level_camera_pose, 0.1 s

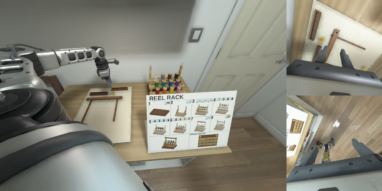R 464 284 -19, 0 100 0, 77 0 -64, 110. L -229 391 536, 8 100 2, 24 0 -97, 40. Base. Head 40 43. Camera 548, 0 68 73, 100 0 0
R616571245500600500577500436110 L443598384508600502524500403040 B500500500 E500500

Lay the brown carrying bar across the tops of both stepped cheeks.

L431598384503600500514500401040
